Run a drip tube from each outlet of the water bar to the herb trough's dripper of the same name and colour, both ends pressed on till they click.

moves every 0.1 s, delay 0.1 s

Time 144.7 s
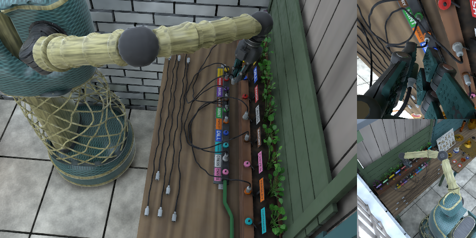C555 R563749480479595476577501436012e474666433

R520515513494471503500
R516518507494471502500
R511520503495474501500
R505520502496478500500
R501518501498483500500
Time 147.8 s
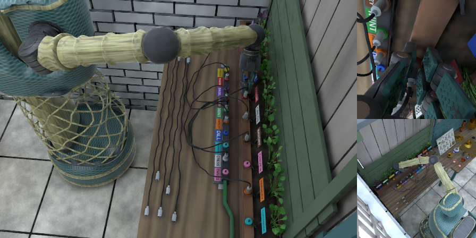C555 R574778486497590457600500491012e486680446

R499497500
hold
hold
R499499501
R499500501499500500514
hold
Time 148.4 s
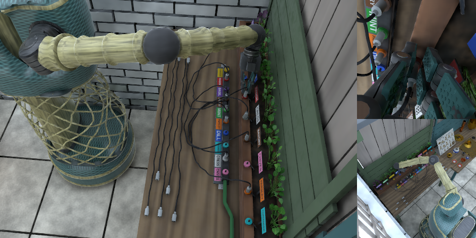C555 R574778486496590457600500491012e486680446

hold
hold
hold
R499496503
R499490506500500500516
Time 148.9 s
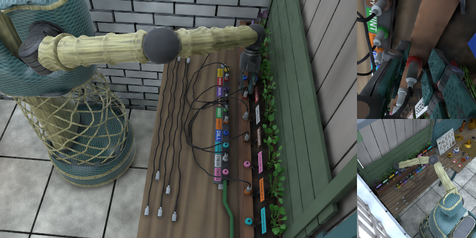C555 R574778486496590457600500491027e486680446

R498480510
R495472515502500500523
R488465520505500499500
R479462523509500499500
R469465527514500499500
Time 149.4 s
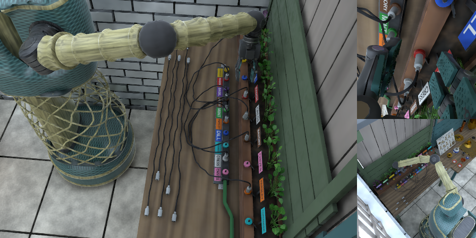C555 R569761495497593464600500492050e481671444

R460473531517500499500
R454483535519500499500
R450490538521500499500
R448495539522500499500
R449498539522500499500
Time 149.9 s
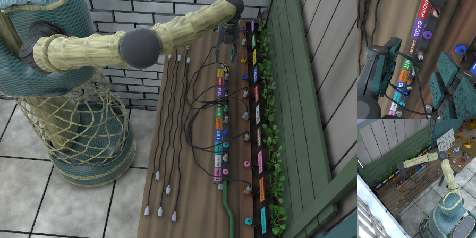C555 R547752512500600495600500492050e472666428

R452504540524500498500
R456511541527501498500
R460520542530500499500
R464528542531500499500
R469534539531500498500
